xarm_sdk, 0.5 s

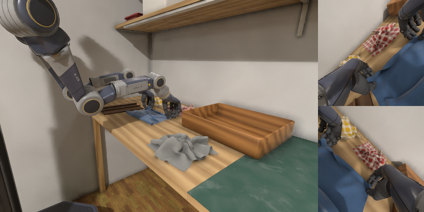R 631 -90 776, 5 1 -100, 98 21 5, 9, tips 15 34 125, 21 60 125, 4 57 125, -13 55 122, -28 58 109. L 619 109 776, 2 0 -100, -99 14 -2, 14, tips 15 -33 124, 21 -64 125, 4 -60 125, -13 -60 122, -28 -61 110. Base. Camera 74 -766 1070, 56 78 -27, 81 -58 1
right.set_servo_cartesian([631.2, -89.7, 776.1, 177.1, -0.2, 102.0])
right.set_gripper_position(81)
right.move_thumb(14.7, 34.3, 124.6)
right.move_index(21.2, 59.5, 125.2)
right.move_middle(3.7, 57.5, 125.4)
right.move_ring(-12.7, 55.3, 122.0)
right.move_little(-27.9, 58.2, 109.5)
left.set_servo_cartesian([618.8, 108.6, 776.3, -179.0, -0.1, -97.9])
left.set_gripper_position(127)
left.move_thumb(15.2, -33.0, 124.5)
left.move_index(20.7, -64.4, 125.0)
left.move_middle(4.4, -60.3, 125.2)
left.move_ring(-12.8, -60.2, 121.7)
left.move_little(-28.0, -60.9, 109.5)
base.move(0.0, 0.0, 0.0)

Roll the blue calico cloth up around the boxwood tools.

right.set_servo_cartesian([631.2, -89.5, 774.3, 175.6, -0.1, 102.0])
right.set_gripper_position(5)
right.move_thumb(14.7, 45.0, 124.9)
right.move_index(21.3, 50.7, 125.4)
right.move_middle(3.7, 47.5, 125.6)
right.move_ring(-12.7, 46.5, 122.1)
right.move_little(-28.0, 49.4, 109.5)
left.set_servo_cartesian([613.1, 109.1, 776.1, -177.5, -0.3, -97.9])
left.set_gripper_position(0)
left.move_thumb(15.3, -41.9, 124.5)
left.move_index(20.7, -57.4, 125.0)
left.move_middle(4.4, -50.7, 125.3)
left.move_ring(-12.8, -49.6, 121.8)
left.move_little(-27.7, -49.3, 109.6)
base.move(0.1, -0.2, 0.0)
